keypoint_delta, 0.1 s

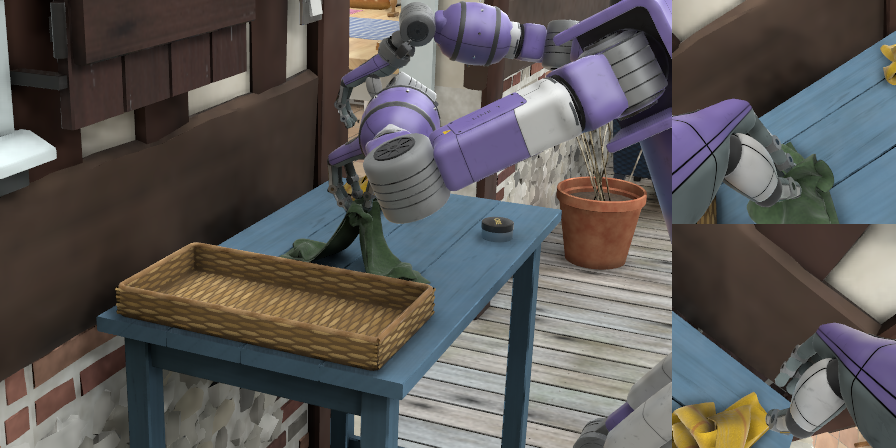R 55 517 2141, 0 100 0, -95 0 33, 27, tips 15 26 124, 21 68 125, 4 68 125, -13 69 122. L 45 564 1777, 6 99 12, 86 0 -51, 3, tips 15 -31 125, 22 -49 125, 4 -50 126, -13 -48 122. Base. Camera 1450, 0 32 95, 100 -1 0

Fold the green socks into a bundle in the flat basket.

R500500500496500501504500498t500499500i500501500m500500500r500500500 L491457476504498518511498513t502475492i498510496m500508496r500501500
